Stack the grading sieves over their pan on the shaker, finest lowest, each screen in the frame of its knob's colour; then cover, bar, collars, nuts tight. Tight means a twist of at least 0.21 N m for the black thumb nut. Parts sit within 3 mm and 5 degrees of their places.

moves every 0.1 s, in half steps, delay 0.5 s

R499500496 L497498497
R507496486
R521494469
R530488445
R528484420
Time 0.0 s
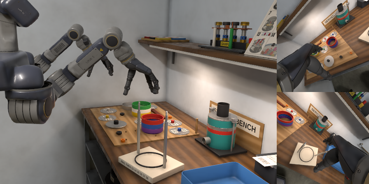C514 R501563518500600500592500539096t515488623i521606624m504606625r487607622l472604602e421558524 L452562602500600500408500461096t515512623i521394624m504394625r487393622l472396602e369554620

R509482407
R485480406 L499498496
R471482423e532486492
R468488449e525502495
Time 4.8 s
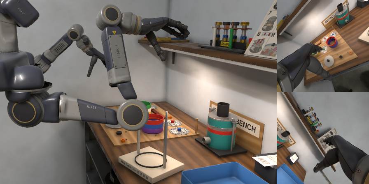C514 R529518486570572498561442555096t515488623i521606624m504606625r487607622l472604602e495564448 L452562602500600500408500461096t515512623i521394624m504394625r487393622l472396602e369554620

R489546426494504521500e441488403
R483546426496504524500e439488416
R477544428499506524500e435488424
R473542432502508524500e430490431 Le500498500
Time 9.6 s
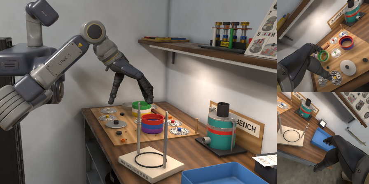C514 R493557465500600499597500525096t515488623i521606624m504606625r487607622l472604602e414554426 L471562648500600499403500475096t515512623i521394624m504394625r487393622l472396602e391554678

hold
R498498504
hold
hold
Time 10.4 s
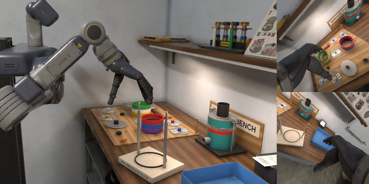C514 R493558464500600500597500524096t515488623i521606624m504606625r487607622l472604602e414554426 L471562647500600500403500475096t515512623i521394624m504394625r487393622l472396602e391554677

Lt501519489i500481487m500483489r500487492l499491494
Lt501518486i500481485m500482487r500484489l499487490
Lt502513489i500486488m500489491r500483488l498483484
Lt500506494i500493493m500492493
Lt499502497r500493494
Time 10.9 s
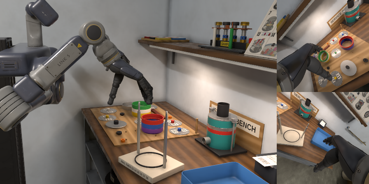C514 R493558463500600500597500524096t515488623i521606624m504606625r487607622l472604602e414554426 L471562647500600500403500476096t515515622i521392623m504392625r487393621l472396602e391554678

Ll499497497
L498502504t500497503i500504503m500503503r500503502l501502502
L502518522500494500500t500494504i500503502m500502501
L507534541500490500500t500497503i500503503m500503503
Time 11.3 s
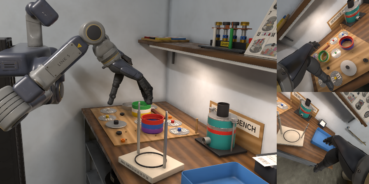C514 R493558463500600500597500524096t515488623i521606624m504606625r487607622l472604602e414554426 L471562647500600500403500476096t516535608i521372609m504374611r487374609l470379589e391554678

L511552561500486500500t500494504i500503502m500502501
L514562574500480500500t500487508i500508504m500505502
L515566578500478500500t500499500i500501501m500501501e476542499
L515568578502480499500t500506497i500497499m500499500e479536497
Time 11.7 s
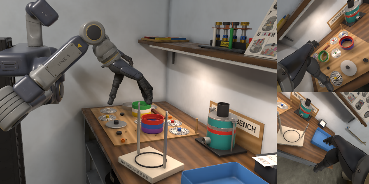C514 R493558463500600500597500524096t515488623i521606624m504606625r487607622l472604602e414554426 L471562648500600500403500475096t515535608i521373609m504372610r487371606l470377586e391555678

L515568578502480499500e483536496
L515566578502480499500t500504498
L515566578502480499500
L516566580502480499500
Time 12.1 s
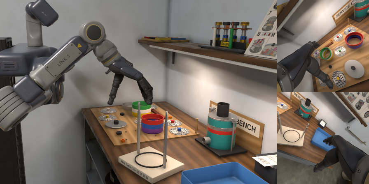C514 R493558463500600500597500524096t515488623i521606624m504606625r487607622l472604602e414554426 L474573660499600499406499465096t515527613i521377612m504375612r487373608l470378587e388562678

L518566578502480499500e506528495
L517566577500480500500e512524495
L517566577500480500500e517520496
L517566577502480499500
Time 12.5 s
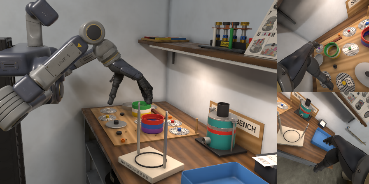C514 R493558463500600500597500524096t515488623i521606624m504606625r487607622l472604602e414554426 L478590679499600500414499449096t515532610i521374611m504374612r487373608l470378587e385572676

L515566578502480499500
L517566577502480499500
L517566577502480499500
L516562573502480499500e542510494
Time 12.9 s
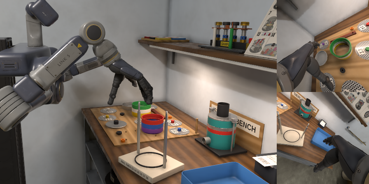C514 R493558464500600500597500524096t515488623i521606624m504606625r487607622l472604602e414554426 L482605697499600499423499437096t515533610i521374611m504374612r487373608l470378587e387578675

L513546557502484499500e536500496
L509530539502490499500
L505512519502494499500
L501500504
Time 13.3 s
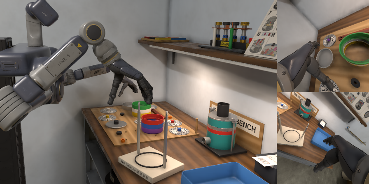C514 R493558464500600500597500524096t515488623i521606624m504606625r487607622l472604602e414554426 L485618712499600499432499427096t515533610i521374611m504374612r487373608l470378587e392582674

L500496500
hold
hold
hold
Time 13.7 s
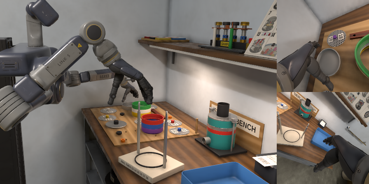C514 R493558464500600500597500524096t515488623i521606624m504606625r487607622l472604602e414554426 L488630725499600499441499419096t515533610i521374611m504374612r487373608l470378587e400583673

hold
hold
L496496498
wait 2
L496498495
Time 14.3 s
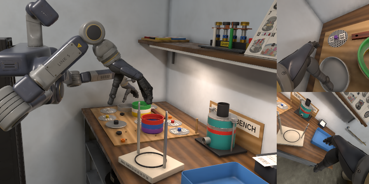C514 R493558464500600500597500524096t515488623i521606624m504606625r487607622l472604602e414554426 L488630726500600500442499419096t515533610i521374611m504374612r487373608l470378587e401583673

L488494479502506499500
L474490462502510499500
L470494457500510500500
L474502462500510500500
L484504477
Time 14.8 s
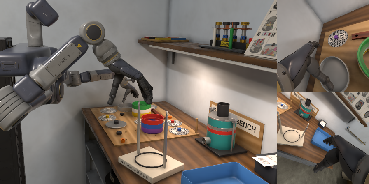C514 R493558464500600500597500524096t515488623i521606624m504606625r487607622l472604602e414554426 L488630726500600500442500419096t515533610i521374611m504374612r487373608l470378587e400583673

L494502492
L499500498
hold
hold
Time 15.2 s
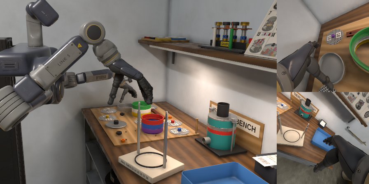C514 R492557463500600500597500524096t515488623i521606624m504606625r487607622l472604602e414554426 L483629718500600501436501423096t515533610i521374611m504374612r487373608l470378587e391586673

hold
L499510498t500498501i500501500r500502502l501502502
L499524498t500493505i500504503m500502501
L499534498498502501500t500498502i500501501m500499500
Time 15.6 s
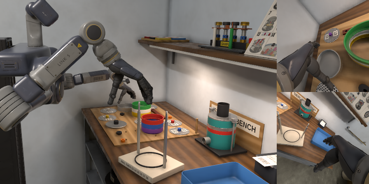C514 R493558464500600500597500524096t515488623i521606624m504606625r487607622l472604602e414554426 L482629717500600501435501424096t515533610i521374611m504374612r487373608l470378587e390587672

L500534500t500493504i500504502m500502501
L500530500t500502499i500500501m500501502e502508496
L499524498t500498501i500502502m500501501e500506497
L497512500t500492504i500506503m500503501e499504498
Lt500503498i500499499m500501500l500501501
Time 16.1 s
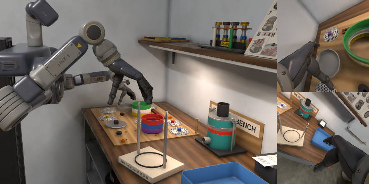C514 R493558463500600500597500524096t515488623i521606624m504606625r487607622l472604602e414554426 L482632716500600500435500424096t515530612i521376611m504374612r487375609l471380588e390588672

Lt500505497
Lt500507496m500499500
hold
L499500498t500501500
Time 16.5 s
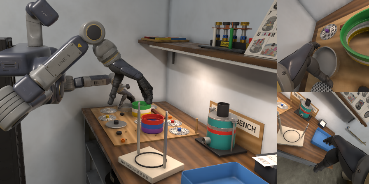C514 R493558464500600500597500524096t515488623i521606624m504606625r487607622l472604602e414554426 L482639716499600500434499424096t515527614i521378614m504376613r488375610l471380589e390591671

hold
hold
L498498501t500496502i500504503m500503503r500504503l500500501
L500498503t500490506i500512508m500511508r500512509l501507507
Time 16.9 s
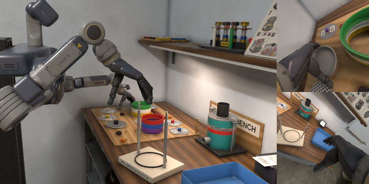C514 R493558464500600500597500524096t515488623i521606624m504606625r487607622l472604602e414554426 L482640716500600500435500424096t515530612i521377613m504376614r488375610l471381590e390591671

Lt500488507i500512508m500512508r500512508l501508508
L500498500i500512508m500512508r500512507l501511509
Lt500496502i500502500m500499498r500503501l500505503
Lt501489504i499509502m500501498
Lt501476507i499515504m500504499
Lt501473507i499516504m500508501
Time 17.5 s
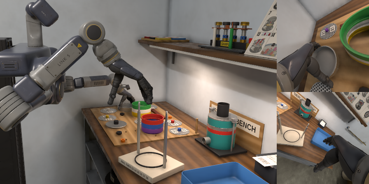C514 R493558464500600500597500524096t515488623i521606624m504606625r487607622l472604602e414554426 L482640717500600500435500424096t515524616i521383618m504383619r488383616l471384594e391591671

Lt501473507i499520507m500513504r500501501l499499499
Lt501469506i499522507m500514504r500505503l499502501
hold
L497498500t500469506m501512503r500506502
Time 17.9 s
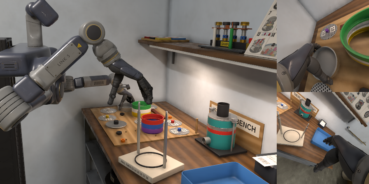C514 R493558463500600500597500524096t515488623i521606624m504606625r487607622l472604602e414554426 L483639717500600500435500424096t515522618i521385619m504386620r487389619l472393601e391591671

L497496500499498498500t499469506
L497490500
L497470500500500500500
L500448497500502500500
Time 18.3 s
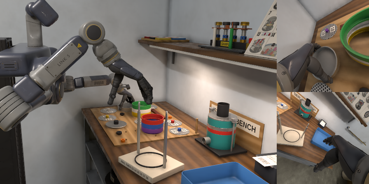C514 R493558463500600500597500524096t515488623i521606624m504606625r487607622l472604602e414554426 L483639717500600500435500424096t516520619i521387620m503388622r487390620l472397603e391591671

L507422489500506500500t497470505m501513502r501505501e504462515
L513402479500508500500e508454516
L522400461500514500500t496471505e516454516
L531410446500520500500e520460512
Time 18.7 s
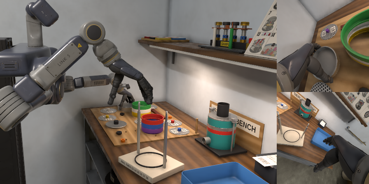C514 R493558464500600500597500524096t515488623i521606624m504606625r487607622l472604602e414554426 L482637717500600500435500424096t517519620i521386620m504387622r487391620l472399604e390590671

L541430430500524500500e526470507
L548452417500528500500t495472505m501514503e534478503
L550466410500530500500e537484501
L547472407500530500500e540488498
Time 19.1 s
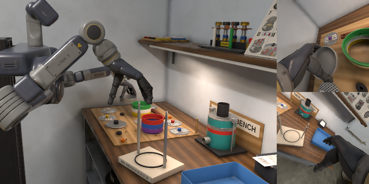C514 R493557464500600500597500524096t515488623i521606624m504606625r487607622l472604602e414554426 L485620714500600500431500427096t517518620i521385619m504387622r487390620l472399604e391584674

L546472405500528500500e543490496
L545472403500528500500e545486494
L541472402499526498500e546484493
L540472400499524498500e549484491
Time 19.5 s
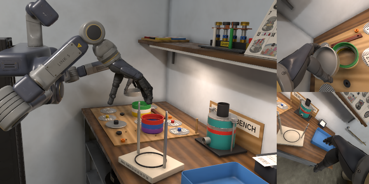C514 R493558464500600500597500524096t515488623i521606624m504606625r487607622l472604602e414554426 L495607697500600500419500442096t516518620i521385619m504387622r487390620l472399604e396577675

L537472400500524500500e554486487
L534472400500522500500t497473505r502506502e553482485
L531470399499520498500e553480482
L528470399499518498500e553482480
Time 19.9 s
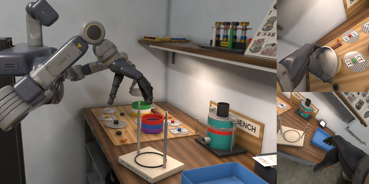C514 R493557464500600500597500524096t515488623i521606624m504606625r487607622l472604602e414554426 L505601676500600500408500461096t514519620i521386619m504387622r487390620l472399604e405574675

L524472400500516500500r501508502e553480477
L521472397500516500500e555478473
L520470395500514500500e559476467
L516470396498512501500e558476463
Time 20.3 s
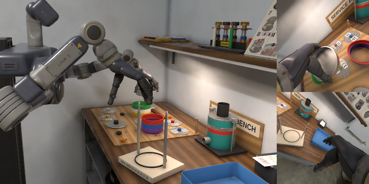C514 R493558463500600500597500524096t515488623i521606624m504606625r487607622l472604602e414554426 L515594651500600500402500480096t514519620i522386619m504387622r488390620l472399604e419569671

L513470396499510498500t498474504e555476460
L510472396499510498500e555472457
L507472396500508500500
L504470395500506500500
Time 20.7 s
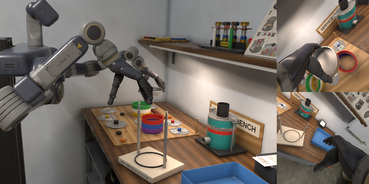C514 R493558463500600500597500524096t515488623i521606624m504606625r487607622l472604602e414554426 L521588628500600500400500492096t514519620i522386619m504387622r488390620l472399604e431564665

L502472395
L497472396499502498500e548468435
L495472396e542468434
L492470395t496476504i498523507m501515503r501509503e540470429
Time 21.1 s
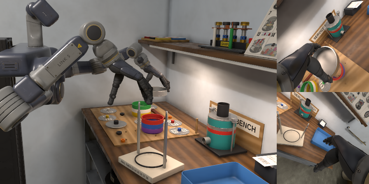C514 R493558463500600500597500524096t515488623i521606624m504606625r487607622l472604602e414554426 L523583608500600500400500498096t515518620i522386619m504387622r488390620l472398604e440560659

L489470395500498500500e536468421
L487474396500496500500
L485474396500494500500t496477504r502511503
L480476397500492500500
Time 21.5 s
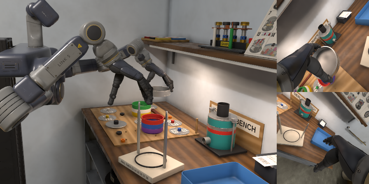C514 R493558463500600500597500524096t515488623i521606624m504606625r487607622l472604602e414554426 L524577584500600500400500501096t516518620i522385619m504386622r487390620l472398604e452554646

L476482395499492498500e515478405
L476488395500490497500e507478401
L473494398502490499500e500484399
L473498401500490500500e495490396
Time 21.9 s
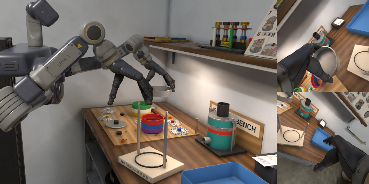C514 R493558463500600500597500524096t515488623i521606624m504606625r487607622l472604602e414554426 L522571557499600500400499498096t516518620i521385619m504387622r487390621l472398604e461546623

L476500421499490498500e491494414
L481500446499492498500e490498438
L488498476e495500465
L493498495e499500486
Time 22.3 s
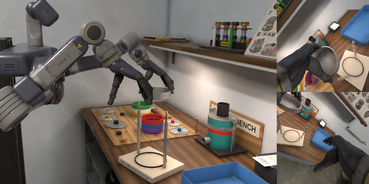C514 R493558463500600500597500524096t515488623i521606624m504606625r487607622l472604602e414554426 L518569536500600500400500491096t515519620i521386620m504387622r488391621l472398603e463542607

Le499498496
Lt495477504i497523506r502511503
hold
hold
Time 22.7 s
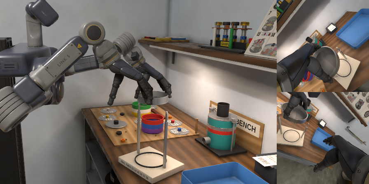C514 R493558463500600500597500524096t515488623i521606624m504606625r487607622l472604602e414554426 L514569520500600500401500485096t515519620i521386620m504387622r488391621l472398603e462541589

hold
L497498503500498500500
L497498505
L494498505500500500500i498522506r502512503
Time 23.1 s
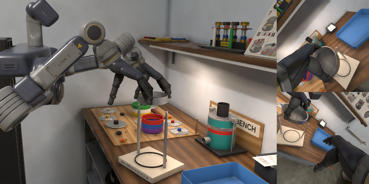C514 R493558463500600500597500524096t515488623i521606624m504606625r487607622l472604602e414554426 L514569520500600500401500485096t515519620i521386620m504387622r488391621l472397603e462540588

L495498504
hold
hold
hold
hold
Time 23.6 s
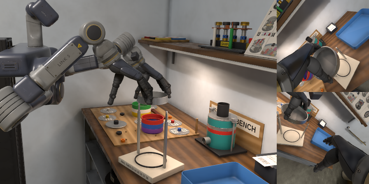C514 R493558463500600500597500524096t515488623i521606624m504606625r487607622l472604602e414554426 L514569520500600500401500484096t515519620i521386620m504387623r488391621l472397603e462540588

hold
L497522503
L497550503
L498576501
L498592501e510542510
L496600501501500502500
L496600501
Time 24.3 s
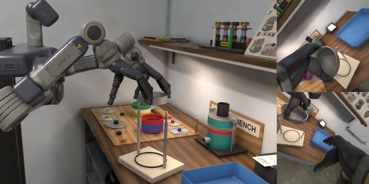C514 R493558463500600500597500524096t515488623i521606624m504606625r487607622l472604602e414554426 L514569520500600500401500484096t515519620i521386620m504387623r487391621l472397603e462542588

L497600500
L498600501502500499500e502548499
L497600503e498546501
L497594503501500502500e496548495
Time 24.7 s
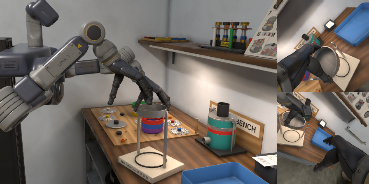C514 R493558463500600500597500524096t515488623i521606624m504606625r487607622l472604602e414554426 L514588520500600500401500484096t515519620i521386620m504387623r487391621l472397603e464551591

L497574503e496534493
L496552501
L498524501m502514502r502513503
L498506501
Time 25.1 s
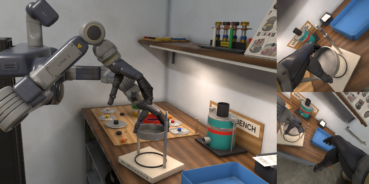C514 R493558463500600500597500524096t515488623i521606624m504606625r487607622l472604602e414554426 L514608520499600501401499484096t515519620i521386620m504387623r487391621l472397603e465560592

hold
hold
hold
L498502501503500500500
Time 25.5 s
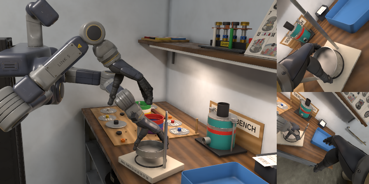C514 R493558463500600500597500524096t515488623i521606624m504606625r487607622l472604602e414554426 L514625520498600502401499484096t515519620i521386620m504387623r487391621l472397603e464568591

L498508501508500501500
L497512503508500501500
L496512501508500501500
L498514501
L498514501
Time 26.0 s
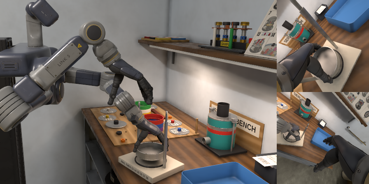C514 R493558463500600500597500524096t515488623i521606624m504606625r487607622l472604602e414554426 L514626520498600502401499484096t515519620i521386620m504387623r488391621l472397603e464569591

L499510498
L499506496
L497504500492500499500
L495504504485500497500
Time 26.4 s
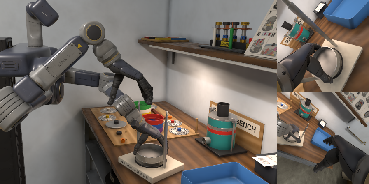C514 R493558463500600500597500524096t515488623i521606624m504606625r487607622l472604602e414554426 L514630521497600508401499484096t515519620i521386620m505387623r488391621l472397603e463570588

L495502507487500497500
hold
L498500501
L497502500
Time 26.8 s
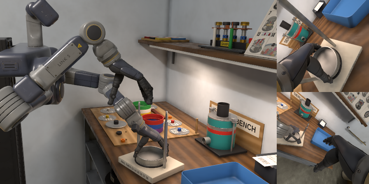C514 R493558463500600500597500524096t515488623i521606624m504606625r487607622l472604602e414554426 L514632520497600508401499484096t515519620i521386620m504387623r488391621l472397603e463571586

hold
hold
hold
Lt500489503i499511504m500507501r501507502l500499500
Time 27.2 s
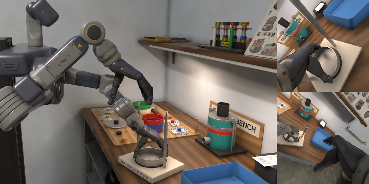C514 R493558463500600500597500524096t515488623i521606624m504606625r487607622l472604602e414554426 L514633520499600501401499484096t515519620i521386620m505387623r488391621l472397603e463573591

Lt499500500i500500501m500500501r500500501
Lt499501499i500499499m500499499r500498499
L498496501t498503498i500499498m500498498r500498498l500498499
L498480501t499503497i500497497m500497497r500497498l500497498
L497460503499500498500t500506496i500493494m500493494r500489493l500490493
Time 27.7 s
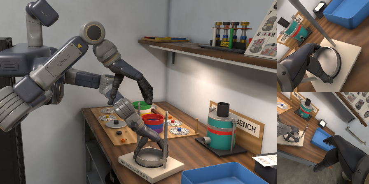C514 R493558463500600500597500524096t515488623i521606624m504606625r487607622l472604602e414554426 L514633520499600501401499484096t516519620i521386620m504387622r488391621l472397603e463573591

L497452503t500508494m500492493r500487491l500487490e504476507
L498454501499500498500t498505496m500494495r500491493e504472502
L498470501t500502498m500497498
Li499500500l499496496
